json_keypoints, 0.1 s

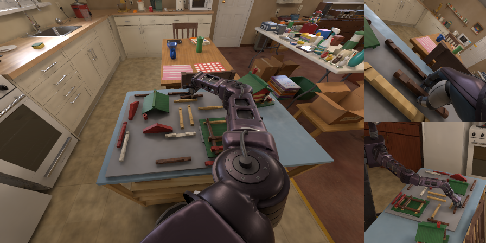R 537 -572 848, 0 0 -100, 80 -60 0, 13, tips 12 28 104, 20 53 106, 5 54 105, -8 34 53, -17 33 47. Base. Head -45 49. Camera 106 -58 1356, 47 -46 -76, -70 -71 0
{"arm": {"points": [537.2, -572.3, 967.8, 523.7, -562.3, 847.8, 550.4, -582.3, 847.7], "thumb": [12.3, 27.6, 104.5], "index": [20.3, 53.4, 105.8], "middle": [5.0, 53.8, 105.3], "ring": [-8.4, 33.7, 52.9], "little": [-17.5, 32.9, 47.4]}, "base": [0.0, 0.0, 0.000], "head": [-0.781, 0.856]}

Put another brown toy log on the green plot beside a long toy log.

{"arm": {"points": [534.5, -571.4, 984.6, 526.3, -565.2, 864.6, 542.7, -577.6, 864.6], "thumb": [14.2, 41.5, 100.2], "index": [19.3, 44.3, 102.8], "middle": [4.7, 47.4, 103.0], "ring": [-8.4, 33.7, 51.3], "little": [-16.6, 32.6, 45.9]}}
